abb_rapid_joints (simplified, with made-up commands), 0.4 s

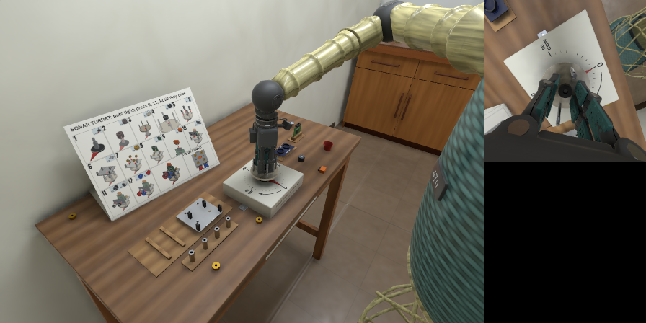R joints 79 72 78 127 73 75 -151, 537 -338 108, -1 -1 -100, -49 87 -1, 30. Torso joints 839. Base. Camera 334 357 648, 30 -75 -59, -93 -37 0
MoveAbsJ [78.9,71.5,77.8,126.5,73.0,74.9,-151.3], v10, fine, tool0;
g_MoveTo 29.8;
Set_torso [839.3];
Set_base [0.0,0.0,0.0];

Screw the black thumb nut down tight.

MoveAbsJ [79.9,72.0,78.1,127.2,73.9,75.7,-151.5], v30, fine, tool0;
